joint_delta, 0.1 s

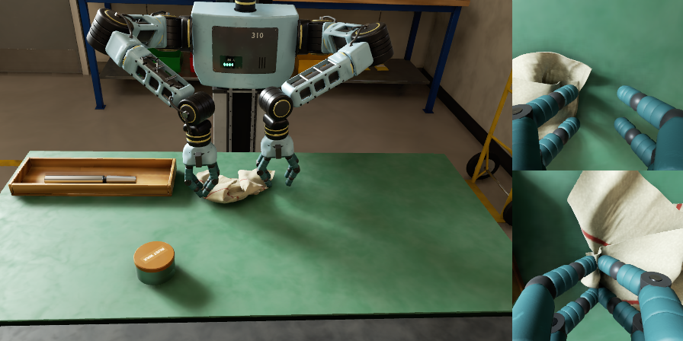R joints 110 28 -124 94 106 -61 -31, 505 -111 17, 7 5 -100, 0 100 5, 0, tips 18 -7 131, 19 7 132, -19 5 131, -19 -4 131. L joints 107 23 -118 97 -79 73 158, 461 88 21, 0 9 -100, 1 100 9, 36, tips 18 26 131, 19 -26 131, -19 -26 131, -19 25 131. Torso joints 656. Base. Camera 1448 -42 706, -83 6 -56, 4 100 4

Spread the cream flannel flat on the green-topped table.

R500500499501498501501500t500533477i500455460m500458461r500542460 L521506507506518516495499t500500500i500501500m500500500r500500500 B500500500
